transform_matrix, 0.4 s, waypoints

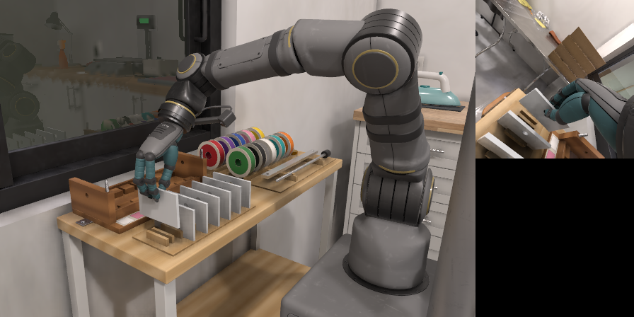R 375 258 75, 0 7 -100, 1 100 7, 0, tips 13 32 104, 18 45 105, 4 45 105. Base. Camera -76 667 322, 55 -78 -30, -81 -58 2
matrix: -1.000 0.011 0.004 0.375 0.012 0.997 0.074 0.258 -0.003 0.074 -0.997 0.075; gripper: 0.000; thumb: 0.013 0.032 0.104; index: 0.018 0.045 0.105; middle: 0.004 0.045 0.105
base: 0.000 0.000 0.000

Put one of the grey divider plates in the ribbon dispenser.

matrix: -0.970 0.227 0.090 0.510 0.245 0.908 0.340 0.230 -0.004 0.351 -0.936 0.097; thumb: 0.014 0.043 0.100; index: 0.017 0.039 0.102; middle: 0.004 0.041 0.103
